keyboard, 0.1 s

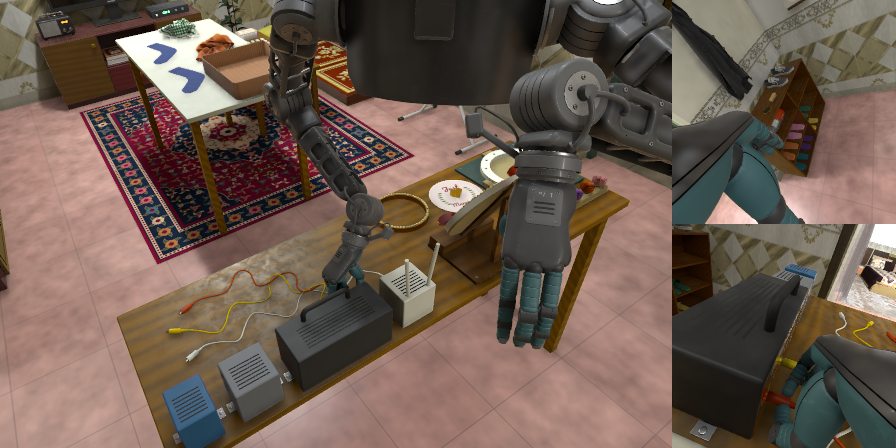R -16 857 745, 18 94 -29, -85 0 -53, 4, tips 18 33 106, 18 58 108, 7 45 63, -10 43 56. L 179 427 375, 0 100 0, 26 0 96, 96, tips 15 12 123, 21 -106 124, 4 -106 125, -13 -107 122. Base. Camera 891, -4 64 77, 100 6 0

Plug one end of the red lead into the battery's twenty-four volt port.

R> a4 r6 w2 e1 z14 thumb 1 -1 2 index 1 1 0 middle 0 1 3 ring 0 0 3
